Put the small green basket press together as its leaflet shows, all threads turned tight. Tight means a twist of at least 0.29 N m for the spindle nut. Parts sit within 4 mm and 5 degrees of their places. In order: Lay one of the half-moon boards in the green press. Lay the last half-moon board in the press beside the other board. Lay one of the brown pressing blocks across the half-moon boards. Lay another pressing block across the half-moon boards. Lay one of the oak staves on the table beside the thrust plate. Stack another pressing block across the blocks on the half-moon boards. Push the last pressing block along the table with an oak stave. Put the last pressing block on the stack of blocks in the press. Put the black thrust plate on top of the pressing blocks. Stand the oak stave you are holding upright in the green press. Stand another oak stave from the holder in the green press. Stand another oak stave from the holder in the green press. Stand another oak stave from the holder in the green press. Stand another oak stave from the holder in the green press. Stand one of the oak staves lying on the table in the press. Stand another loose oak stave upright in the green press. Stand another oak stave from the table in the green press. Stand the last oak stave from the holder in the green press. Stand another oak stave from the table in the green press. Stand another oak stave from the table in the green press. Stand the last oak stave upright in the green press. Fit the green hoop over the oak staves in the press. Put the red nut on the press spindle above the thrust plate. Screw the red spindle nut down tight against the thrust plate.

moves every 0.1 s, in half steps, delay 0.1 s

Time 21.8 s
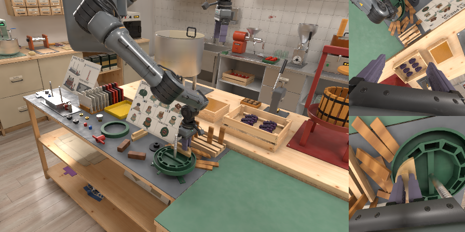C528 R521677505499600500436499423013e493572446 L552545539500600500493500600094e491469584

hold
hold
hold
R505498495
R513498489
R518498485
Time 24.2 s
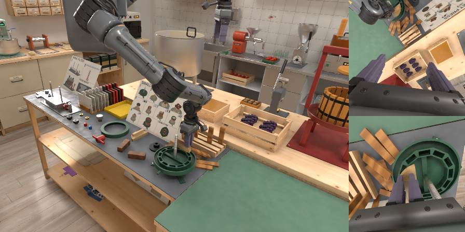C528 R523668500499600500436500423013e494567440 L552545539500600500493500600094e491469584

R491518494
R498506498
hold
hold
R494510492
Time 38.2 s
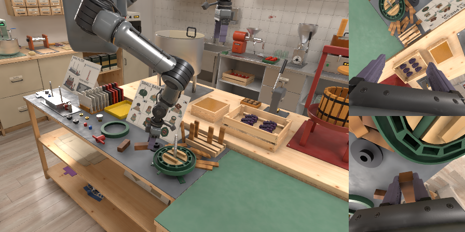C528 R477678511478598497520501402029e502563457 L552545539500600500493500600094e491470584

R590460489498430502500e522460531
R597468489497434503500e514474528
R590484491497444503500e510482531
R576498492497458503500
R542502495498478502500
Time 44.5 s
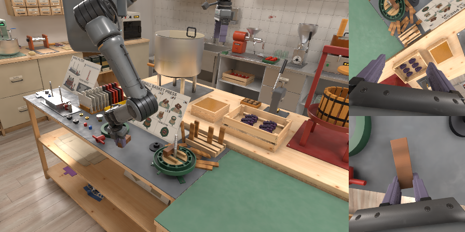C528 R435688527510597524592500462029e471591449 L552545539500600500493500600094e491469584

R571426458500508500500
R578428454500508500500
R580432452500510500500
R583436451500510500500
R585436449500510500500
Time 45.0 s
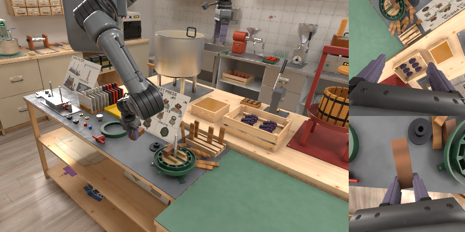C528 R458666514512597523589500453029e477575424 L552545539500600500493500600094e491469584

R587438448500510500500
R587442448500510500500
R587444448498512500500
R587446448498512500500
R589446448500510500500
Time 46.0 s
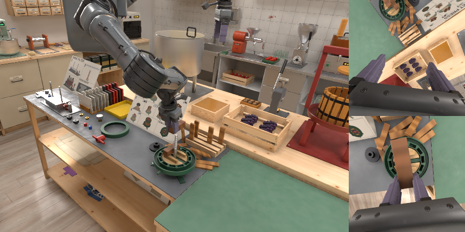C528 R504639486516597520578500437029e478548403 L552545539500600500493500600094e491469584

R526538483
R509570496500502498500
R500592502
R498600500
R498598500e503540525
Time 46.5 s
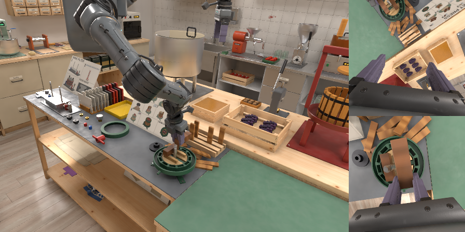C528 R510658483516597520576500435029e477555406 L552545539500600500493500600094e491469584

R498586500
R500548500
R498516500
hold
hold
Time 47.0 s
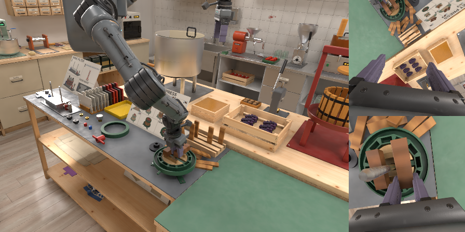C528 R509670483517597520576500435029e477559409 L552545539500600500493500600094e491469584

R492508506
R487518511500498500500
R487520511
R492518506
R496518501
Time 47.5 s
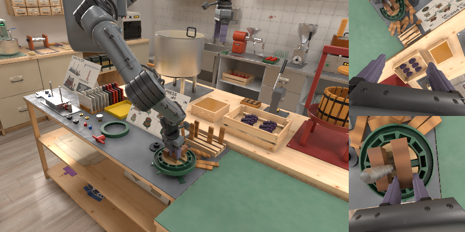C528 R507674485517597520577500436029e477562411 L552545539500600500493500600094e491469584

R500516502500500500513
R500510500
R500504500
hold
hold
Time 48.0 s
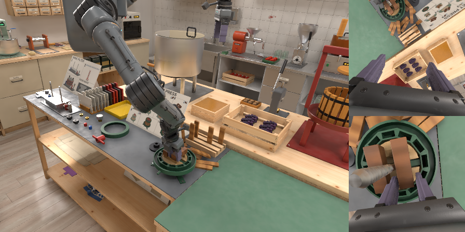C528 R507677485517597520577500436042e477563412 L552545539500600500493500600094e491469584

hold
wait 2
R500478500
R498458502
R487454503500502502500
R469458511499504504500
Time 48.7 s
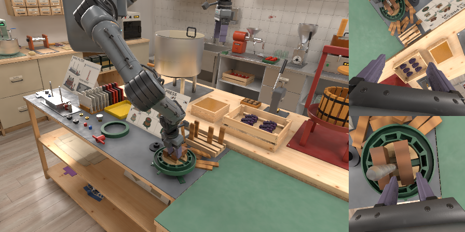C528 R506669485516597520576500435042e477560409 L552545539500600500493500600094e491469584

R446464531500508508500
R435468553499512512500
R443478580498518518500
R461490602497524522500
R483506613496528526500
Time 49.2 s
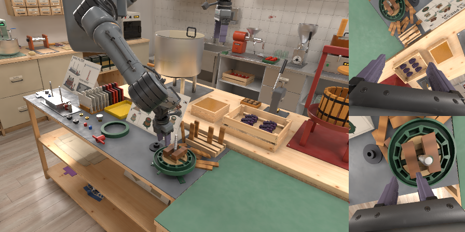C528 R491662503506598517565509425042e482567420 L552545539500600500493500600094e491469584

R502520611496530528500
R524532606494528525500
R540544597493524523500
R555556582494520519500
R566564562495516513500
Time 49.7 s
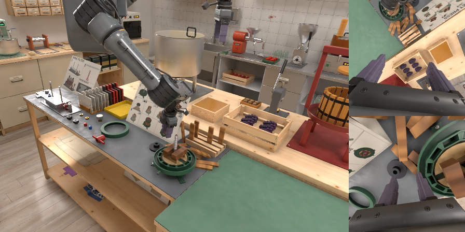C528 R497671529488598513543517411042e490576448 L552545539500600500493500600094e491469584

R569564538496512507500
R564556518497508505500
R540534505
hold
hold
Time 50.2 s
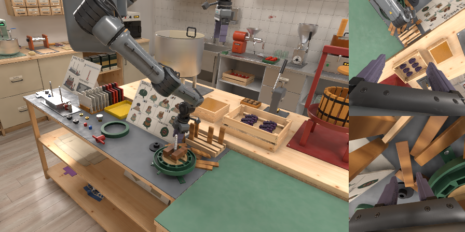C528 R510684537482598511535517408042e492577475 L552545539500600500493500600094e491469584

hold
hold
hold
R492534506498502498506
R487564513499502496500
R485564513
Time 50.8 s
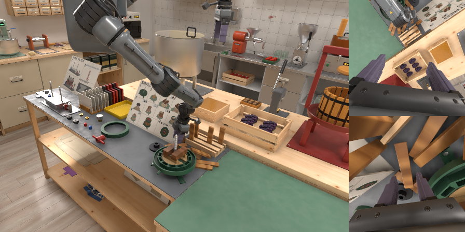C528 R510687537483598511534516407042e490578477 L552545539500600500493500600094e491469584

R497548503
R502526500
R500508502
hold
R502500498498502500460
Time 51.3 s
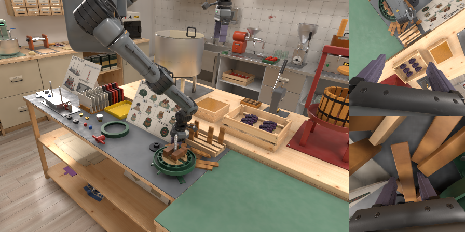C528 R508698539484598511534516407048e485580488 L552545539500600500493500600094e491469584

R500500498500502500460
R500500500500500500460
hold
R500500502500500500460
R500500500500500500469
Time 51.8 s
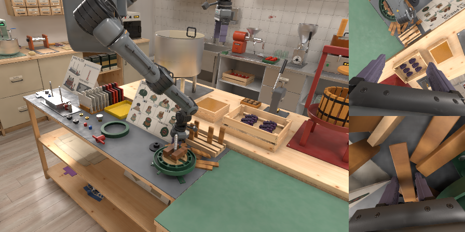C528 R508698539484598511534516407029e485580488 L552545539500600500493500600094e491469584

hold
hold
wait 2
R500478500
R498458500500502500500
R485448495496510499500
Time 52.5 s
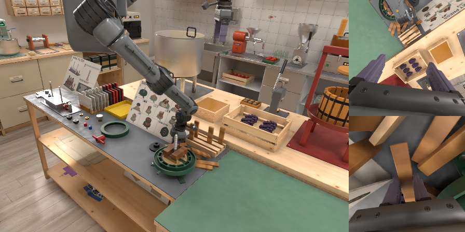C528 R508695539484598511534515407029e487580481 L552545539500600500493500600094e491469584

R462450494494522499500
R431462489491536496500
R405478483489548495500
R387494483487556493500
R384508480487558493500
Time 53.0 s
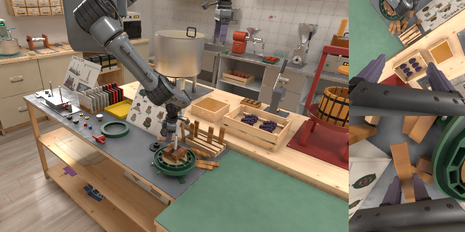C528 R492685535491599507503507400029e481587462 L552545539500600500493500600094e491469584

R381520482489552493500
R385530481492544492500
R399538484495536493500
R419540486497526495500
R455524492498514498500
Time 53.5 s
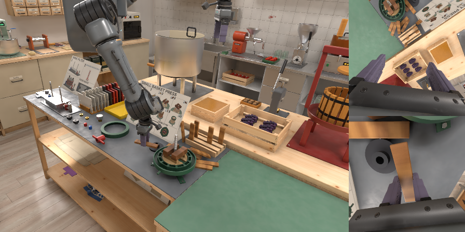C528 R464691530499600501463500407029e467595456 L552545539500600500493500600094e491469584

hold
hold
hold
R500518502
R500534502500500502500
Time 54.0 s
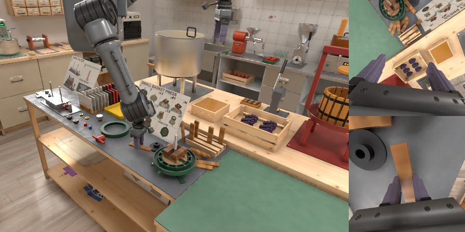C528 R458694529500600500457500410029e464596455 L552545539500600500493500600094e491469584

R500532502
R500524500502500500513
R502512498
hold
hold
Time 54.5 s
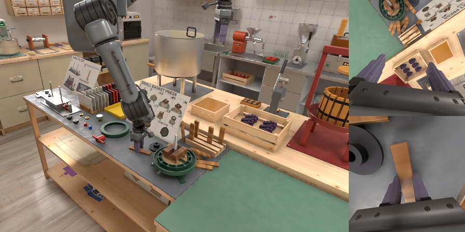C528 R458700530500600501457500410029e464596458 L552545539500600500493500600094e491469584

hold
R500502500
hold
hold
R498482500 L474526523500502500460
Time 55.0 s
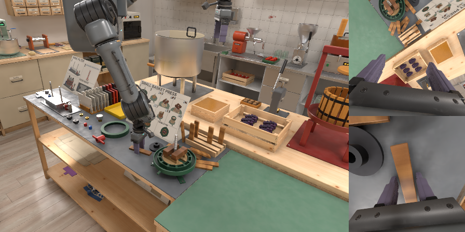C528 R458701529500600500457500410042e464596458 L552545539500600500493500600094e491469584

R500462500 L447554544500506500460
R503444503500500502497e505494485 L434570549500508500460
R516432500 L429578544500508500460
R543436499500504500500 L426586537500508500500e501526576
R566448498498514500500 L428590531500510500500e503530560
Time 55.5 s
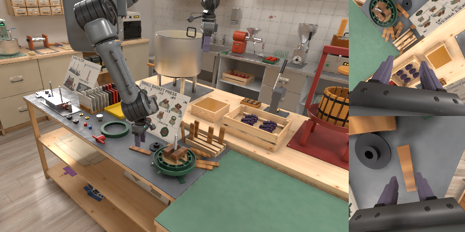C528 R461687530499600501457500410042e464595454 L536562550501600500499500600053e492473605

R582462500498540500500 L428592527500510502500e508538547
R584476500500566500500 L428592521500510502500e513552542
R572486498498576500500 L427594514500512500500e522576540
R564492500498578500500 L428596511500514500500e527594535
R557496502500578500500 L428598509500514502500e524600528
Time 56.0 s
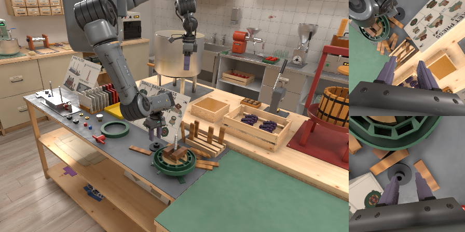C528 R483679530499600500413499450039e463596457 L514591556500600500512500599048e497492621

R554500498500578500500 L429596505500514500500e519592515
R554504498498578498500 L430596501500514500500
R557508500498576498500 L431598497500512500500
R560516499500568500500 L430598494500512500500
R556520498500558498500 L430596491500512500500
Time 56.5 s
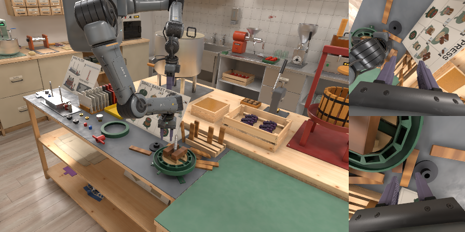C528 R497680530499600500401499515039e460598461 L496616555500600500523500597048e501511621

R535512500500534498500 L431596489500512500500e510576463
L431598487500512500500e500598473
L432596483500510500500e488616481
R500500500 L433596481498508500500e473622484
L433596477498508500500e462624487
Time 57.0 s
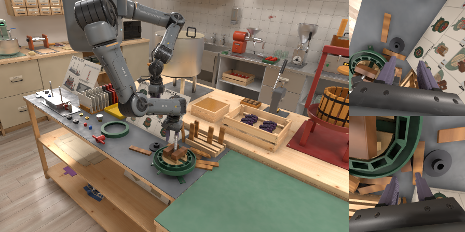C528 R503683530500600500407499536039e461598464 L477643551500600500533500594048e502537613

L432594475500508500500e452620485
L433594471500508500500e442614483
L433594469500506500500e436602482
L434592467500506500500e431594480
L435590463498506498500e437578472
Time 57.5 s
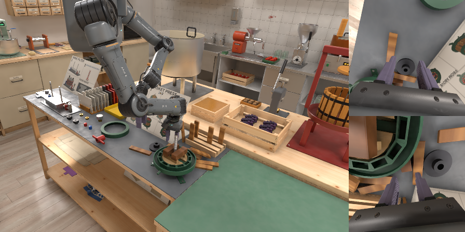C528 R503683530500600500406500535039e461598464 L458670543499600500540500592048e487570608

L440582464498504498500
L452566467498504500500
L474538480
L491510494
hold
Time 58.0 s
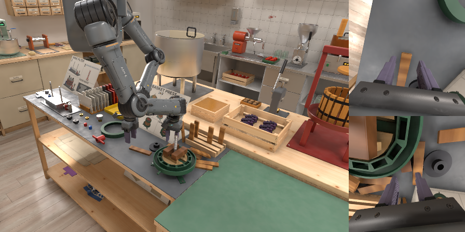C528 R503683529500600500406500535039e461598464 L446687535500600500543500590048e475584599

hold
R503524505498502500500 L498524500
R506548510 L498548500502500500500e490510481
R502552509 L498550502e490510479
R502548500 L500542498e491508486
